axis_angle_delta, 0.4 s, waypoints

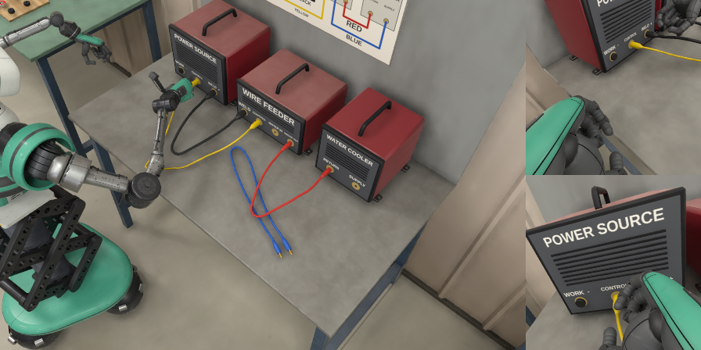R 665 -172 117, 39 71 -59, 91 -39 14, 14, tips 17 27 106, 17 67 108, 6 44 74, -10 40 66, -22 40 59. L 585 160 107, -25 -33 -91, -83 55 2, 12, tips 17 -27 106, 18 -66 107, 6 -44 75, -10 -40 66, -21 -39 60. Base. Camera -337 -1232 1398, 51 34 -79, 57 -82 2

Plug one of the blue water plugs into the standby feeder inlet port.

right position: 0.0 -0.1 0.0; gripper: 1.4; thumb: 0.0 0.0 0.0; index: 0.0 0.0 0.0; middle: 0.0 0.0 0.0; ring: 0.0 0.0 0.0; little: 0.0 0.0 -0.1
left position: 0.0 -0.1 0.0; rotation: 0.99 0.11 -0.06 0.1; gripper: 1.2; thumb: 0.0 0.0 0.0; index: 0.0 -0.1 0.0; middle: 0.0 0.0 0.0; little: 0.0 0.0 0.0
base: -0.5 -5.6 -0.1
